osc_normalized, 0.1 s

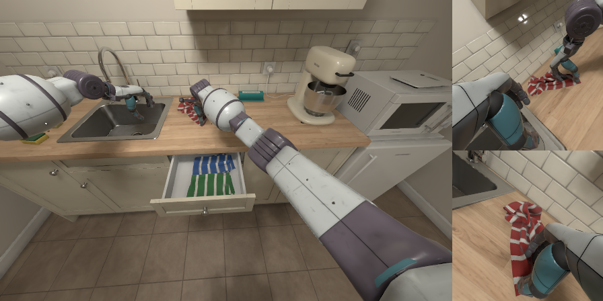R 1000 79 931, 0 0 -100, 100 9 0, 51, tips 21 22 153, 30 94 155, 5 94 154. L 892 332 1063, 24 -10 -97, -88 41 -26, 64, tips 21 -15 153, 30 -100 155, 6 -100 154. Base. Head -5 45. Camera 194 -7 1449, 71 -6 -71, -9 -100 0

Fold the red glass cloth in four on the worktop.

[0.000, 0.000, 0.000, 0.000, 0.000, 0.000, 0.12, 0.000, 0.000, 0.000, 0.000, 0.000, 0.000, 0.006, -0.003, -0.002, 0.000, 0.000, 0.000, 0.000, 0.000, 0.000, -0.09, 0.000, 0.000, 0.000, 0.000, 0.000, 0.000, 0.000, 0.000, 0.000, 0.000, 0.000, 0.000, 0.000, 0.000]
